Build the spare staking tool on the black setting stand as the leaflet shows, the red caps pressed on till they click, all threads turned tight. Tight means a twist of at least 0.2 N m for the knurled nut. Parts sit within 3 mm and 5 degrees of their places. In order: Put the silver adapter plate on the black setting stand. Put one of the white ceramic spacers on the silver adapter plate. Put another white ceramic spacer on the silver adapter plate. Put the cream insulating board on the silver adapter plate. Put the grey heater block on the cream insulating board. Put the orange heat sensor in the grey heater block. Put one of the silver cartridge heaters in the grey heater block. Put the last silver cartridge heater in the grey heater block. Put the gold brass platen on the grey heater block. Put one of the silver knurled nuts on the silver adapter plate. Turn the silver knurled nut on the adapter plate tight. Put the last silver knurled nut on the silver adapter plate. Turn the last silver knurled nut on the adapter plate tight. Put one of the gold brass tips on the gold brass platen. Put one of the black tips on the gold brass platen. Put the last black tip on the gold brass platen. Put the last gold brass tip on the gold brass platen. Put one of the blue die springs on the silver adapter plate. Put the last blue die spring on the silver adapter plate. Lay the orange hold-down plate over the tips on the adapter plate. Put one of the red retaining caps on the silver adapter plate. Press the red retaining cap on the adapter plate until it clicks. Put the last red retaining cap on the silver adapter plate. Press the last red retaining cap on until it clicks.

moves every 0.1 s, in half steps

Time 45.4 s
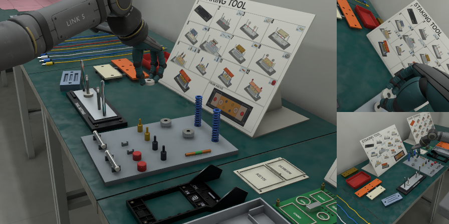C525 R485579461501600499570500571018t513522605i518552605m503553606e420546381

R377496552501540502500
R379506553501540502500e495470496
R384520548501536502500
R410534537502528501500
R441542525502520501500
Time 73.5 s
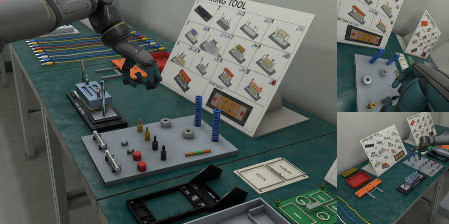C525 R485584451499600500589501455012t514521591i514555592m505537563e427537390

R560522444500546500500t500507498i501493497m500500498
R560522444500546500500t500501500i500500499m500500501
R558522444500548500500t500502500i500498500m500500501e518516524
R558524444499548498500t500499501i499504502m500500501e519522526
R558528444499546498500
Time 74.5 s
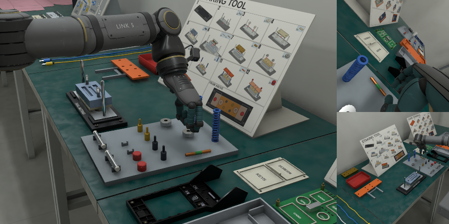C525 R510597428499600500541501409009t514524590i514555592m505536563e435544403

R526544476498520499500
R512528489
R505512495
R502502499501502498500
Re501506498
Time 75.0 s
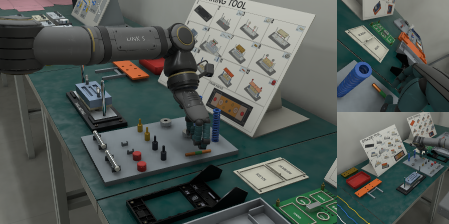C525 R514603425500600500532500405009t514524590i514555592m505536563e436547408

hold
hold
hold
R500510500500498500500
R502520501
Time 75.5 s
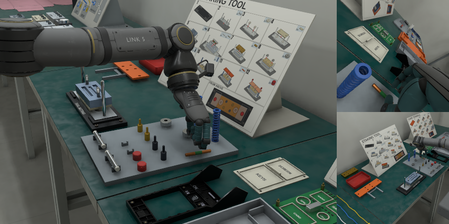C525 R514603425500600500532500405009t514524590i514555592m505536563e436547407

R502526501
R502524501
R502516501
hold
hold
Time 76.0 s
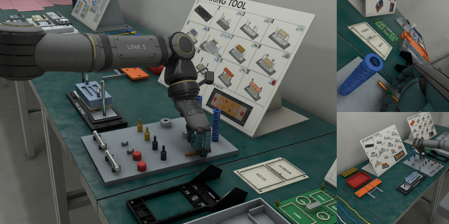C525 R514607425500600500532500405009t514524590i514555592m505536563e437549408

hold
R500500500
R500504500
R500508500
R500510500
R500510500
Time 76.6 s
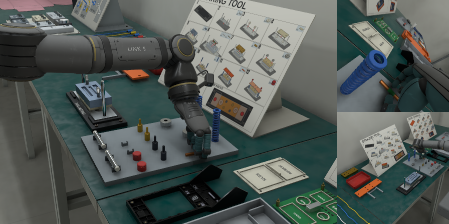C525 R514609425500600500533500405009t514524590i514555592m505536563e437550408

hold
R500500500
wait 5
Ri500499500
Rt501505500i501495500
hold
Ri500495500
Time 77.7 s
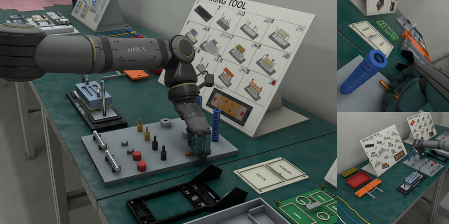C525 R514609425500600500532500405003t515528590i515551592m505536563e437550408

Rt500502500i500495500
Ri501495500
Rt500501500i501495500
Rt500503500i501495500
Rt500504500i499500500
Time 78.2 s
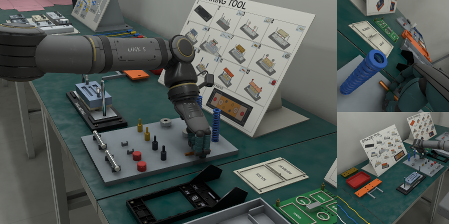C525 R514609425500600500532500405000t515530591i516545592m505536563e437550408

Rt500501499i500499499m500500499
Rt500503498i500497498m500500497
R500502500
Ri501495498m500500497
Rm500500497
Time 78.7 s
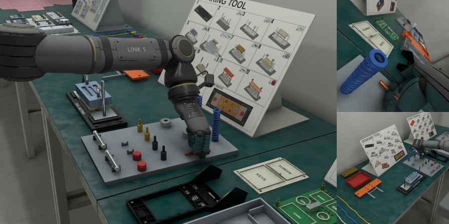C525 R514609425500600500532500405000t515530590i516545592m505537559e437550408

hold
Rt501503498m500500497
hold
hold
R500492500m500501498
R498484501
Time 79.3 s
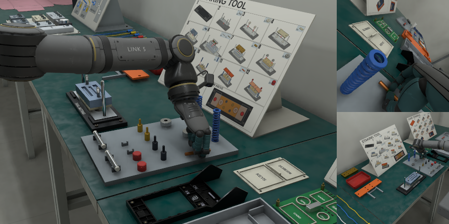C525 R514608425500600500533500405000t515530590i516545592m506537555e437550408

R491472510500494500500
R480466519500484500500
R466462532500472500500
R453460541500464500500
R446462549500458500500e480476455
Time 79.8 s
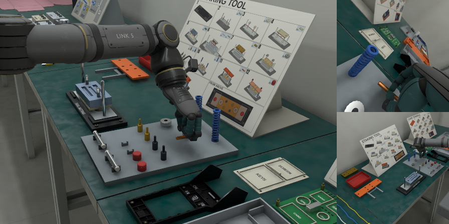C525 R508601430501600500547500412000t515530590i516544592m506538554e434545402

R443464554499454502500e479478458
R440468556499454502500e476478460
R440468556499454502500e477476464
R440470556500454500500e480480469
R442470556500454500500e481480474
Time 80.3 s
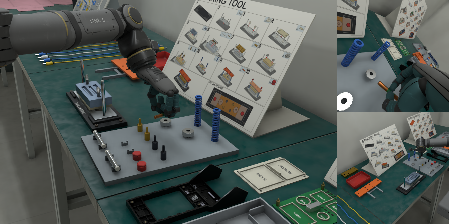C525 R495594442501600500574499433000t515530590i516544592m506538554e430540394

R440470556499454502500e482482476
R440472556501452502500e483488479
R440472556501454502500
R443472554500454500500
R442472556500454500500
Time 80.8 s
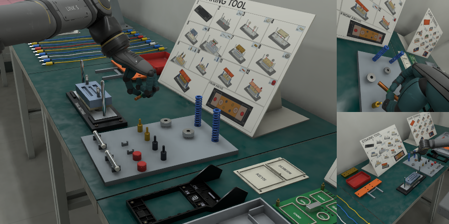C525 R483588454501600500592499462000t515530590i516544592m506538554e426536390

R442472556500454500500
R440474556501454502500e491496489
R441476554499454502500e494500492
R440478556499452502500
R442480556500452500500
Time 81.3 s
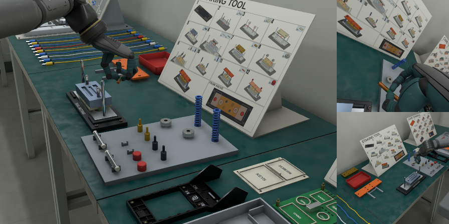C525 R470583465500600499600500495000t515530590i516544592m506538554e425535388

R442484556502454501500
R443492554502454501500
R443500554499454502500e507510506
R443510554499454502500
R443530554500454500500
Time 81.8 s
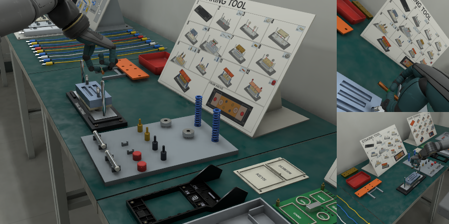C525 R459582476500600499597500525000t515530590i516544592m506538554e425535389

R446552551502458501500
R460566537502468501500
R477566523
R489546509500490500500
R497524503t500503499
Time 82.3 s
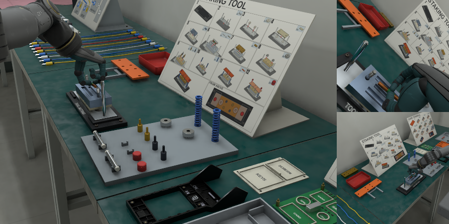C525 R451594483501600500589500545000t515530590i516544592m506538554e428539391

R500508500
hold
hold
hold
R502502501
R502506499501500502500e499510498
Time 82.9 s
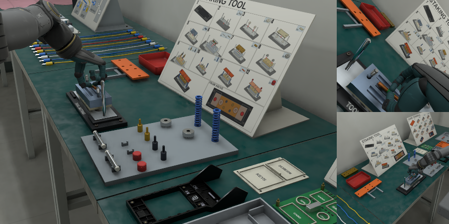C525 R451595483501600500589500546000t515530590i516544592m506538554e428539391

R502510499e499516496
R502512499e500510500
R502512499e500504500
R500514500e501506502
R500512500
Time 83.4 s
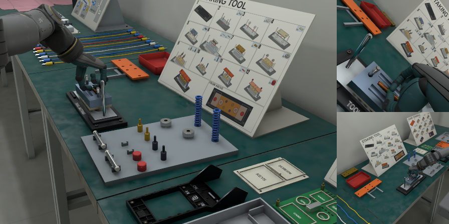C525 R452597483500600500589500546000t515530590i516544591m506538554e427541390

R500500500
R500498500
hold
hold
hold
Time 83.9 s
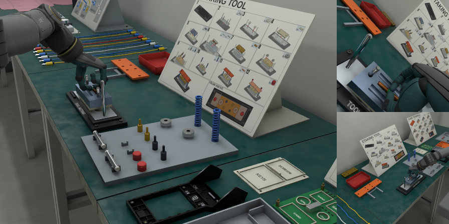C525 R451597483500600500589500546000t515530590i516544592m506538554e427541390

hold
hold
Rt500501500i500499499
Rt500499500i500501500
hold
Rt500498500i500502500
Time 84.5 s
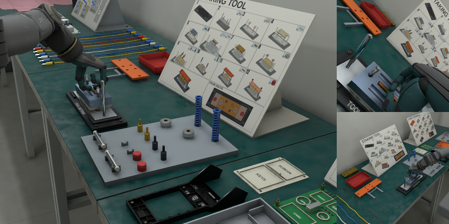C525 R451597483500600500589500546000t515529590i516545591m506538554e428541390

Rt500496500i499507500m500499502
Rt500497500m500499503
Rt500499500m500499504
Rm500500503
R500498500m500500503
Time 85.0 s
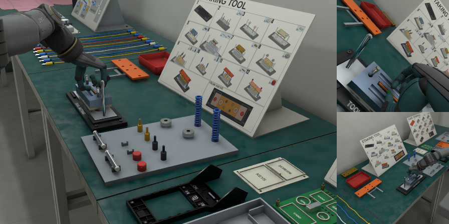C525 R451597483500600500589500546005t515527590i515552592m506537558e428541390

R500494500m500500503
R501474498m500500503
R502452492
R506426471500502500500
R512414445t500498500i500503500m500500501
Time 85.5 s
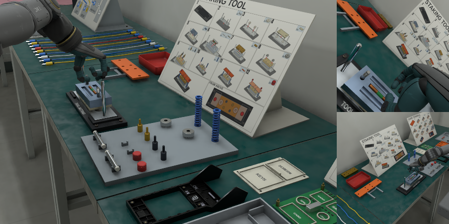C525 R452591482500600500589500546005t515527590i515552592m506536562e426538389

R519426412t499496500i499504500e427490427
R524452388500502500500e408510415
R528482373498504499500e394528411
R527504368i500501500
R527522368498504499500
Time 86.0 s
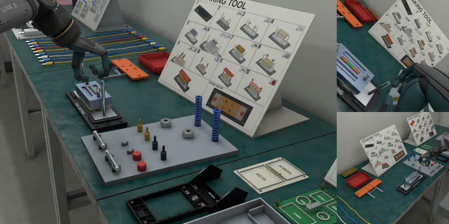C525 R457582456500600500590500544011t514523590i514556592m506536562e407540372

R528538373
R525560384500504500500e400544463
R522578400
R516584430
R510576459
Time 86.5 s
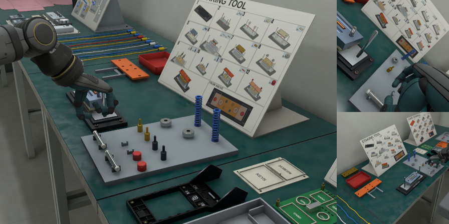C525 R462596435500600501591500542011t514523590i514556592m506536562e387548364

R503552482
R502528494
hold
hold
hold
R502512501
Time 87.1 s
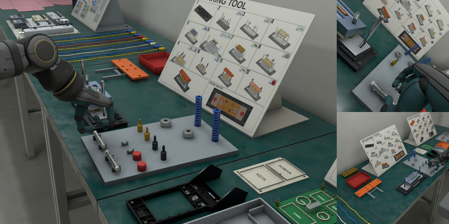C525 R462601434500600500591500542011t514523590i514556592m506536562e385550363

R502524501e503514503
R502532501e501520502
R502532501
R502522501
hold
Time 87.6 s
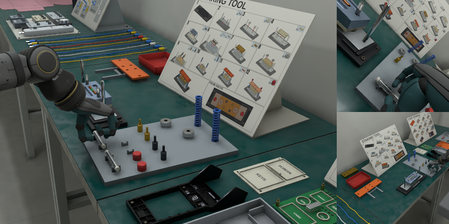C525 R462606434500600500591500542011t514523590i514556592m506536562e385553364

hold
Rt500502500i500497500
Rt501505500i501495500
hold
Ri501495500
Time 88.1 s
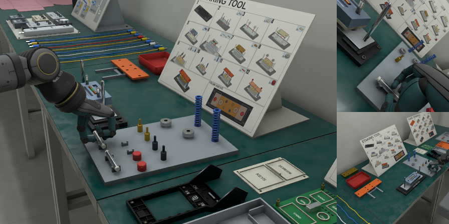C525 R462606434500600500591500542005t515527590i515552592m506536562e386553364

Ri500495500
Rt500501500i500495500
Rt500501500i500497500
Rt500503500i500500499
Rt500503500i500501499
Rt500504500
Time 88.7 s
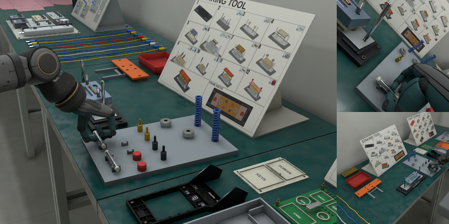C525 R462606434500600500591500542000t515530590i515549592m506536562e386553364

Rt500499500i500499500
Rt500501499i501496499m500500499
Rt500502498i501495498m500500497
Rt500503498
Rm500500497
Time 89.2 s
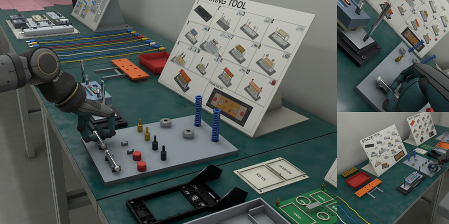C525 R462606434500600500591500542000t515530590i515549592m506537560e386553364

Rm500500497
hold
Rm500500497
hold
R500496500
R500488500m500501498
R499472502
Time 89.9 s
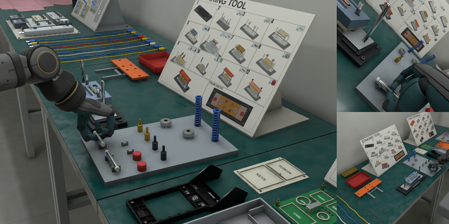C525 R462605434500600500591500542000t515530590i515548591m506537555e386553364

R501452504
R498430520
R494408542e536466506
R490404572
R486416600500498500500
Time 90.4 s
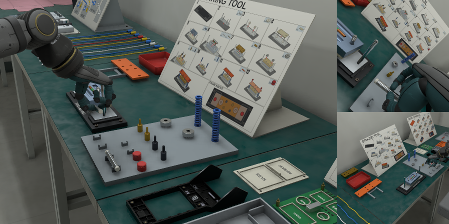C525 R461589441500600500591500542000t515530590i516548591m506538554e390547364

R482434620500496500500e605460540
R481450632500496500500e617460556
R480466636500496500500e621466572
R479482640500496500500e619466586
R478510633500496500500e608474595
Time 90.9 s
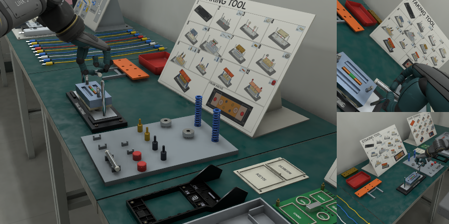C525 R457581469500600499590500544000t515530590i516548591m506538554e414539377

R482542620500496500500e593494595
R486566592e569508578
R492576558e544520550
R496564528
R497540510
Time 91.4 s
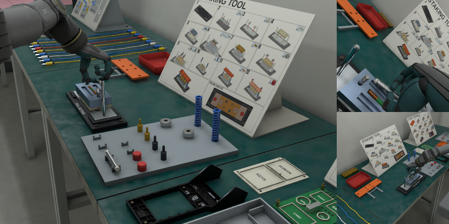C525 R454592484500600499589501546000t515530590i516548591m506538554e428539392

hold
hold
hold
hold
R502502499500498500500
R502506499502496501500
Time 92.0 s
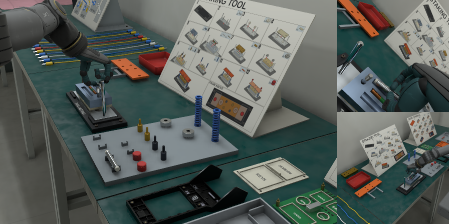C525 R454595484500600499589500546000t515530590i516548591m506538554e429540392

R502512499502494501500
R502512501
R500512500
R500510500
R500510500
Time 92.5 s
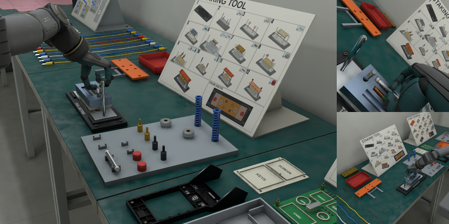C525 R454597484500600500588500548000t515530590i516548591m506538554e428541391

R500510500
R500498500
hold
R502498501
hold
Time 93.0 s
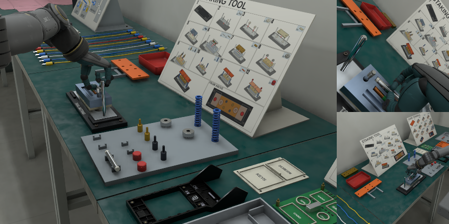C525 R454597484500600500588500548000t515530590i516548591m506538554e428541391

Rt501503499
hold
Rt501502499i500498499
Rt500501500i500499500
Rt500499500i500501500
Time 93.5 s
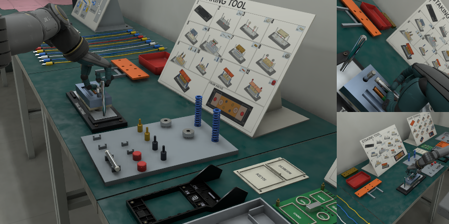C525 R454597484500600500588500548001t515530590i515548592m506538554e428541391

Rt500498500i500502500
Rt500497500i500503500
Rt500497500i500503500
Rt500497500
hold
R500498500t500497500
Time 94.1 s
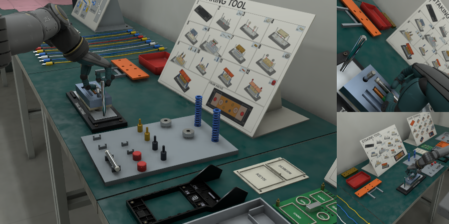C525 R454597484500600500588500548005t515527589i515552591m506538554e428541391

Rt499498501
R501490498t499498501
R501470496
R504448487t500501500i499501500m500500502
R508428465m500499504
